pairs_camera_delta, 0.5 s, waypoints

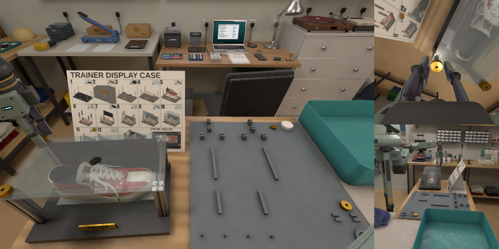R -399 32 479, 1 75 66, 49 58 -66, 35. Base. Head -29 41. Camera 534, 0 -75 -66

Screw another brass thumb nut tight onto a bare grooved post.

position x=-1 y=+1 z=+0 rotation rx=-0.1 ry=-13.2 rz=-11.6 grip=-20 | base forward=+0 left=+0 turn_left=+0.0
